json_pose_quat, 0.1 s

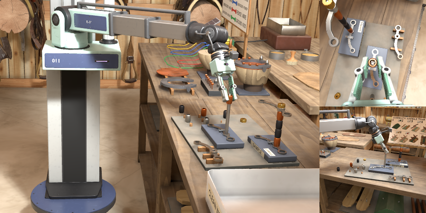R 797 555 176, 52 16 -84, 30 -95 0, 20. Camera 2501 75 713, -94 13 -32, 13 99 4
{"arm": {"position": [0.797, 0.555, 0.176], "rotation": [0.043, -0.948, -0.145, -0.281], "gripper": 0.020}}

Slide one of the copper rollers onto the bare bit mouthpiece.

{"arm": {"position": [0.798, 0.556, 0.122], "gripper": 0.000}}
